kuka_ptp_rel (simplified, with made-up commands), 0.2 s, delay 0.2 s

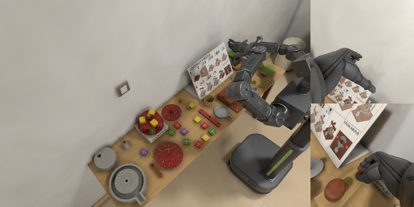R joints 70 49 -84 63 113 -45 -21, 623 -288 830, -13 28 -95, 91 41 0, 12, tips 12 27 105, 20 51 105, 5 51 105, -8 34 56, -18 33 50. L joints 141 31 -101 116 -118 68 -15, 507 -9 1315, 60 -73 -33, -77 -64 1, 81, tips 13 10 103, 18 -89 104, 3 -90 105, -11 -90 102, -24 -88 86. Torso joints 683. Base. Camera -44 1037 2257, 49 -31 -81, -66 -74 -11

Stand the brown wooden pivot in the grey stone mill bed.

R: PTP_REL {A1 0.94, A2 0.45, A3 0.04, A4 0.75, A5 -0.48, A6 -0.75, A7 1.01}
R: GRIP(0.0)
R: SET_thumb({thumb_x 0.4, thumb_y 9.3, thumb_z -3.4})
R: SET_index({index_x -0.7, index_y -4.2, index_z -1.6})
R: SET_middle({middle_x 0.0, middle_y -2.8, middle_z -1.6})
R: SET_ring({ring_x 0.0, ring_y -0.1, ring_z -3.1})
R: SET_little({little_x -0.1, little_y 0.0, little_z -1.9})
